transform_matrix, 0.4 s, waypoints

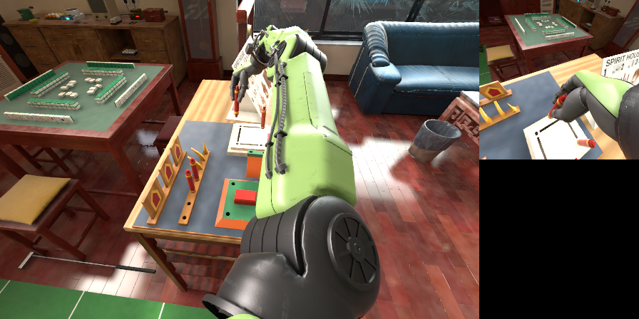R 420 -685 212, 2 41 -91, 88 -44 -18, 11, tips 15 33 125, 24 58 126, 6 60 125, -10 41 60. Base. Head -62 46. Camera 72 -71 607, 34 -61 -72, -88 -48 -1
matrix: 0.476 0.879 0.020 0.420 0.797 -0.441 0.413 -0.685 0.372 -0.181 -0.911 0.212; gripper: 0.011; thumb: 0.015 0.033 0.125; index: 0.024 0.058 0.126; middle: 0.006 0.060 0.125; ring: -0.010 0.041 0.060
base: 0.000 0.000 0.000
head: -1.073 0.804

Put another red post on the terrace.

matrix: 0.635 0.763 0.122 0.428 0.726 -0.643 0.242 -0.737 0.264 -0.065 -0.962 0.176; gripper: 0.000; thumb: 0.016 0.039 0.123; index: 0.023 0.053 0.125; middle: 0.006 0.058 0.124
